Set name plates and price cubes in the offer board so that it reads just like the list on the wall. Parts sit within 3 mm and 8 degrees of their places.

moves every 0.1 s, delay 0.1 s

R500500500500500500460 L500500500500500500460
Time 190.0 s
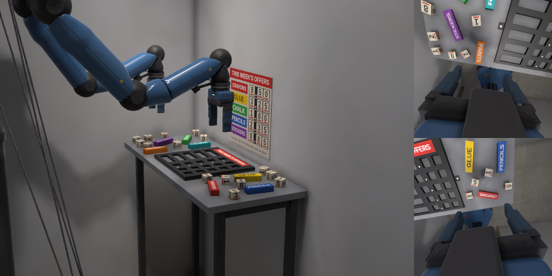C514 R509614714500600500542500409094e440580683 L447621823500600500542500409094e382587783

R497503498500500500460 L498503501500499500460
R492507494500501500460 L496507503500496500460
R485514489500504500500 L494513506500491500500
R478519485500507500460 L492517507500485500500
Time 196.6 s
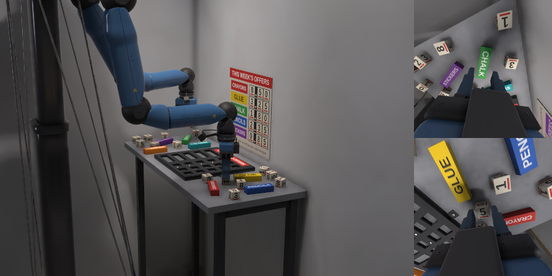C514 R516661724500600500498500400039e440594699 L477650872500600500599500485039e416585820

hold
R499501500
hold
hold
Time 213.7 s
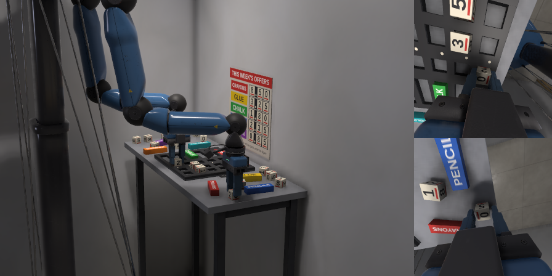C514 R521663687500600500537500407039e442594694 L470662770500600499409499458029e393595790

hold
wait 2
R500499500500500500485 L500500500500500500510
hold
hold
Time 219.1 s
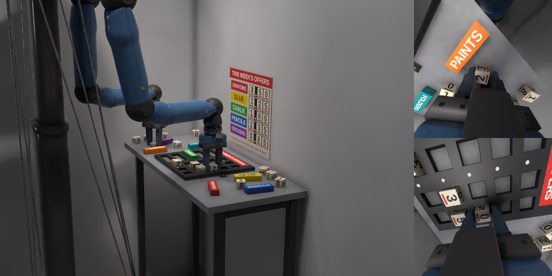C514 R504663755500600500591500542039e442593705 L442664842500600500416500554039e382595791

hold
hold
R499497499 L500496500
R499492499 L500489500
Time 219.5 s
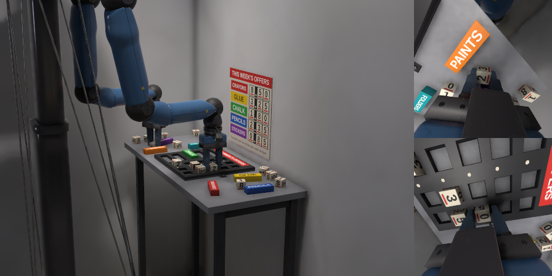C514 R504662755500600500591500542039e442593705 L442664842500600500416500554029e382595791

R500487500 L501481499
R500482500 L501473498
R504481498500497500500 L506470490500498500500
R511483493500493500500 L514473477500493501500
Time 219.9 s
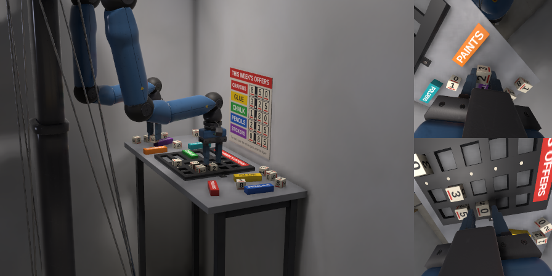C514 R504656755500600500591500542039e442594705 L443654841500600500416500554029e381595790

R517487490500487500500 L521478465500488501500
R520492488499480500500 L526484457500483500500
R521496486499475500500 L528489454499479500500
R522498486500473500500 L528493453499477500500
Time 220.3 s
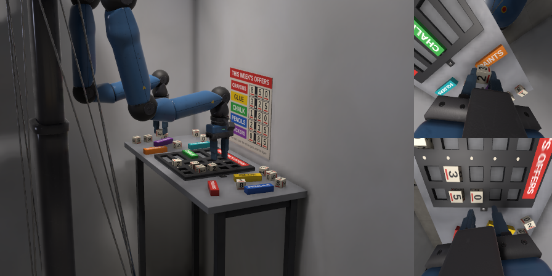C514 R512651750500600500578500563039e445593706 L452646825500600501406499535029e380595791

R522498486500471500500 L529496453499476500500
R522499486500470500500 L529499452499476500500
R523500486500470499500 L529501452499476499500
R523502485500471499500 L529503453500476499500
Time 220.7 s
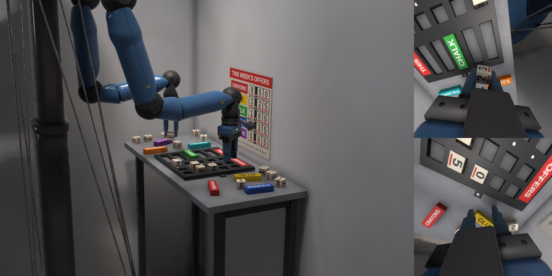C514 R521651744500600500543500590039e450592706 L464644804499600501400499500029e385595793

R522503486500472500500 L529506453500476500500
R521504487500473500500 L529510453499478500500
R520505488500477499500 L526515457499482500500
R517508489499482499500 L521520465499488500500
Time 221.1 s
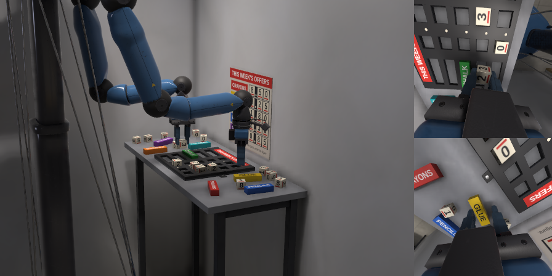C514 R531653737500600500503500600039e457590707 L476648784499600501406499467029e396594792

R512509492499488500500 L514522477499493499500
R507509495500495500500 L506522490
R504507498 L501516498
L500507500
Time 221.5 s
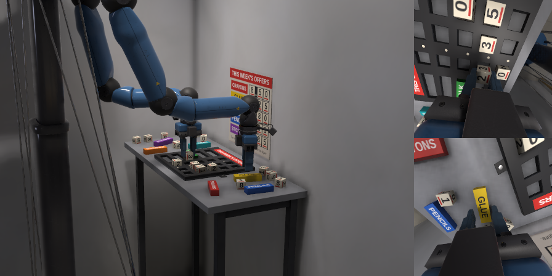C514 R536657734500600500488500599039e461588707 L481657775499600500409499459029e402593789

hold
hold
hold
R500504500500499500500 L500503501
R499508501 L500506501
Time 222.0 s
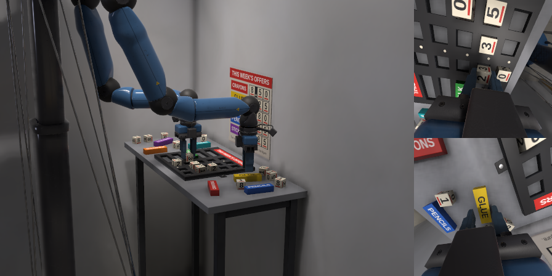C514 R536657734500600500489500599039e461588707 L481658775500600500409500459029e402593789

R500512501 L500508501501499500500
R500514501 L500508500
R500512500 L500507500500500500500
R500508500 L500505500
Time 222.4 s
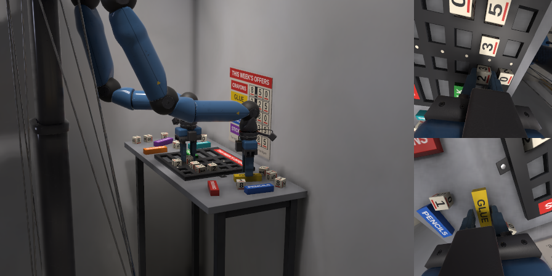C514 R536662734500600500488500599039e462588707 L481661775499600501409500458029e403593789

L500502500
hold
hold
hold
R500500500500500500485 L500500500500500500510
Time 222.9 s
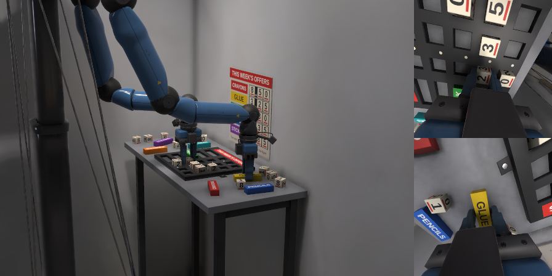C514 R536664734500600500488500599039e463588707 L481663775500600501409500458029e403593789

hold
hold
hold
hold
hold
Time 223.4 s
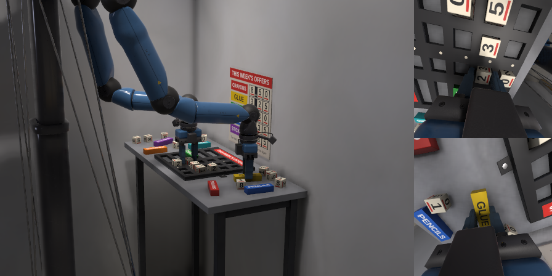C514 R536664734500600500488500599030e463588707 L481663775500600501409500458039e403593789

R499499500 L499498500
R499493500 L499493500
R500486500 L500486501
R500477501 L501478504
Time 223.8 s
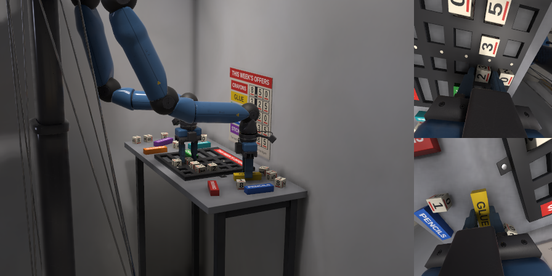C514 R536662734500600500488500599029e462588707 L481661776500600501409500458039e403593789

R497471504500501500500 L501474510500499500500
R490471516500505500500 L503477525500495499500
R482475528500510501500 L505484540500490498500
R477481538500515501500 L507489551500486497500
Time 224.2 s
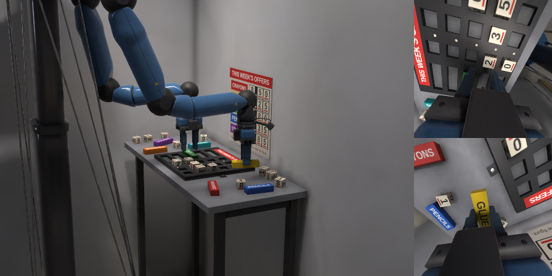C514 R533651739501600500493500600029e460589707 L482650783501600500412501453039e402593790

R475486543500520500500 L508492556499483496500
R473490545500524500500 L508494557499480496500
R473493545501525500500 L508496557499479496500
R474496544501525501500 L508498557499479496500
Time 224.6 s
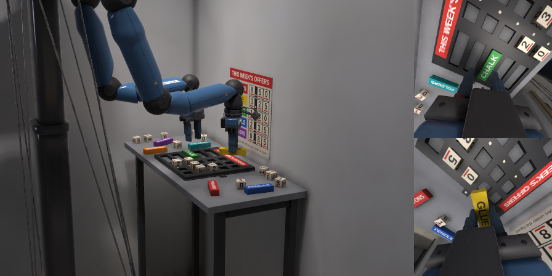C514 R522645758501600500525500597029e456589712 L486647808506600499428504431039e403593795

R474498543501526501500 L508499556499479496500
R473499544500526500500 L508500556499479496500
R472501545500526500500 L509501557498479496500
R473503545501526500500 L508502558497480496500
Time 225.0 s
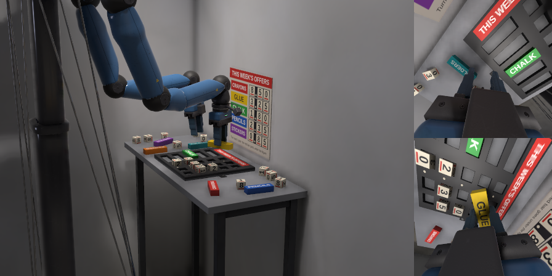C514 R511644778501600500560500580029e455588720 L490647832512599499453505412039e408591802

R473505544501525500500 L508504558497480495500
R474508544500524500500 L508506557498480495500
R474511543500522500500 L508507555497482496500
R478516537501516500500 L507510549497485497500
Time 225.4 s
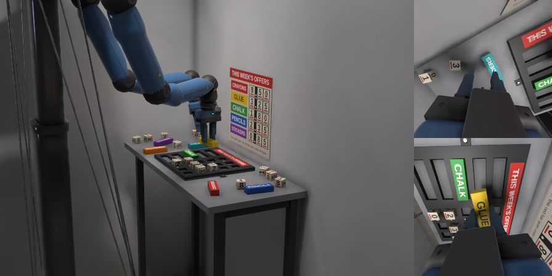C514 R499648798501600499585500553029e454584730 L494649858519598499482502402039e415587812

R484521528501509500500 L506512541498489498500
R491522514501504501500 L504513527500494499500
R497518504 L503512515
R500510499 L501508505
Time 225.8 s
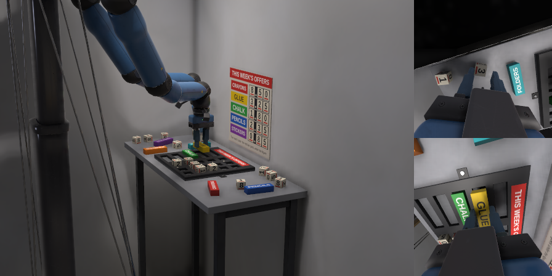C514 R493657808500600500591500542029e455578740 L496655874522598499495500400039e423580824

hold
hold
hold
R499503500499500499500 L499504500
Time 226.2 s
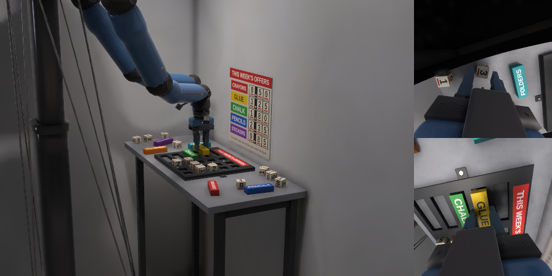C514 R494658808500600500591500542029e455578741 L497656874522598499495500400039e424579826

R499506500 L499508500499499500500
R500507500 L500511500
R500508499 L500513500500500500500
R500507499 L500511500
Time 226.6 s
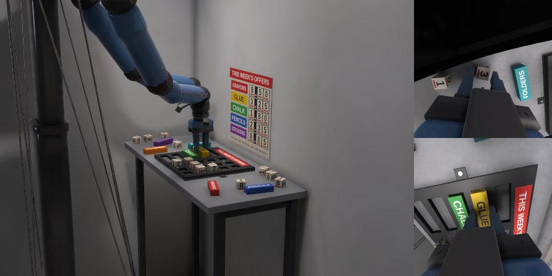C514 R493661808501600499591500542029e455577742 L496660874522598499496499400039e425578826

R500505499 L500507499
L500504499
L500501500
hold
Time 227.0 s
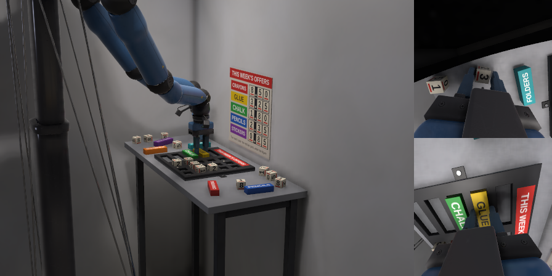C514 R493663808501600500591500542029e456577743 L496663874522598499496500400039e426577828

hold
R500500500500500500510 L499499500500500500485
hold
L500500499
hold
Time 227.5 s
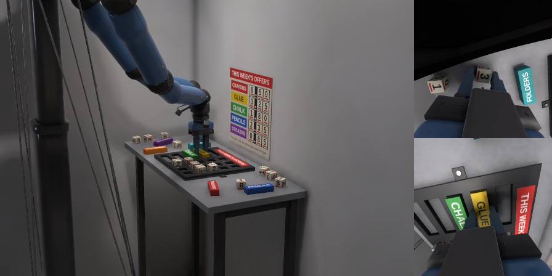C514 R493663808501600500591500542029e456577743 L496663874522598499496500400037e426577828

L500500500
hold
R499499500 L500499500
R499494500 L500492500
R500489500 L500484499
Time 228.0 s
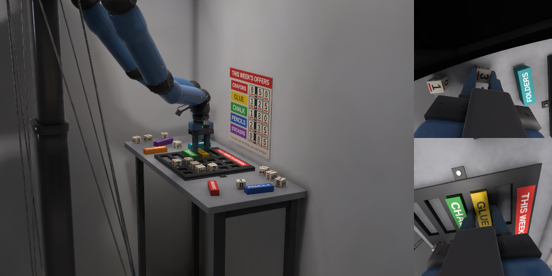C514 R493663808501600500591500542039e456577743 L496663874522598499496500400029e426577828

R500483500 L500475497
R501479498 L500469492500499500500
R508479491500502500500 L502471478499492501500
R517482484501504500500 L503476465498483503500
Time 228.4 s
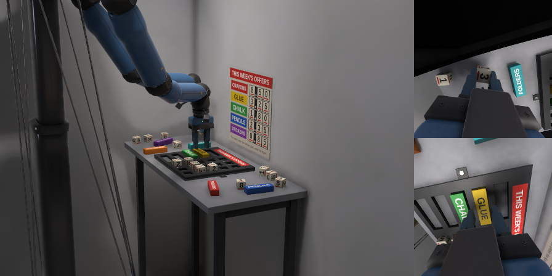C514 R494656808501600500591499542039e455579740 L496653873522598499497500400029e422580824

R524487477502508499500 L504482457498475504500
R529490473502512499500 L506488453497470504500
R532493470503514499500 L506492453497468504500
R533495469504516499500 L505494454498467504500
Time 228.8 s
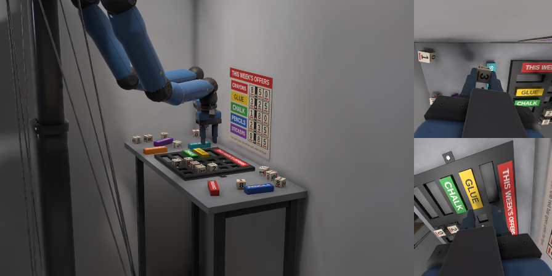C514 R503649798502600502595498531039e456582733 L498645855517598503531498405029e419586813

R533497469504517499500 L504496455499466504500
R533498469504517499500 L504497455499465503500
R533499468504517499500 L504499455500465502500
R534500468504517500500 L504500456501465502500
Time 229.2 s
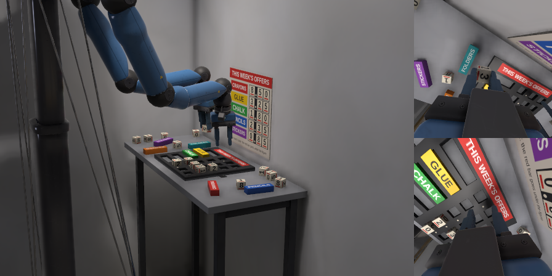C514 R518648784504600508600495506039e458585724 L500643835509599508574499433029e419587805

R534501469504517500500 L504501456502465502500
R534501469504517500500 L505502455502466501500
R533503469505517500500 L505503454503466500500
R533504469505517500500 L504504455504466500500
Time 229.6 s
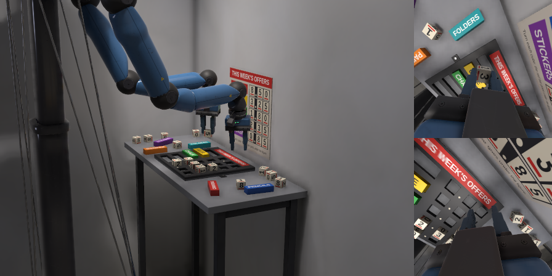C514 R532648770507599513598496479039e462586718 L501643816500599514598503479029e422587797

R532506470504515500500 L504507454504467500500
R530507472504513501500 L504511454504469499500
R526509476503510501500 L505516458503477499500
R521510481502507500500 L504521465502485499500
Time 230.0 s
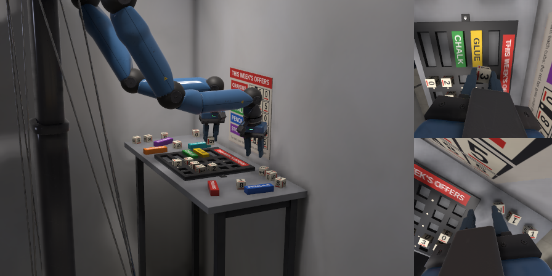C514 R546651757509598518590499457039e469584713 L503647795493598519596502528029e427584790

R513512488 L502522480501492499500
R507510493500501499500 L500519494
R502505497 L499511500
R499501500
